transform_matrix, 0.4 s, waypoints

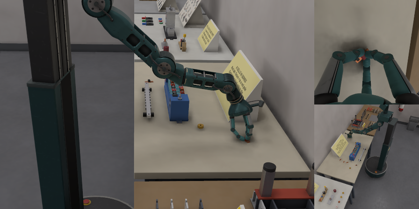R 673 51 18, 32 -40 -86, -41 -87 26, 6, tips 0 -15 151, 3 2 150, -13 8 152. Base. Camera 495 -1419 856, -12 89 -44, 99 15 3
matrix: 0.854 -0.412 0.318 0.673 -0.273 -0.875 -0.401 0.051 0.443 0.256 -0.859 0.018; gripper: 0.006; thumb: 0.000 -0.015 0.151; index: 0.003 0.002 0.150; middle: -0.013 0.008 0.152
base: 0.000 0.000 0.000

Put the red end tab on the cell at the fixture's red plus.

matrix: 0.853 -0.414 0.319 0.673 -0.274 -0.874 -0.401 0.051 0.445 0.255 -0.859 0.112; gripper: 0.000; thumb: 0.000 -0.007 0.148; index: -0.003 -0.002 0.146; middle: -0.003 0.001 0.146
